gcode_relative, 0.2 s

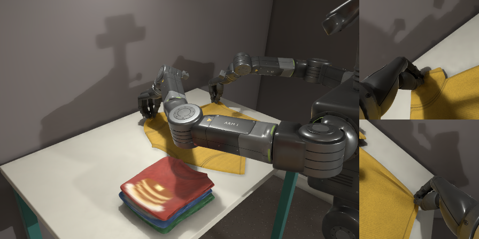R 658 -185 31, 2 0 -100, 100 0 2, 0, tips 16 39 125, 22 52 126, 5 49 126, -12 47 122, -27 49 110. L 735 115 38, 2 0 -100, -100 -1 -2, 0, tips 15 -40 125, 21 -53 126, 3 -47 125, -12 -47 122, -28 -49 109. Base. Camera -116 847 629, 61 -63 -48, -71 -70 3

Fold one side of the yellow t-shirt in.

T1 G91 G1 X-0.7 Y0.7 Z6.0 A0.0 B0.0 C0.0 S0.3
T2 G91 G1 X-1.5 Y0.3 Z8.7
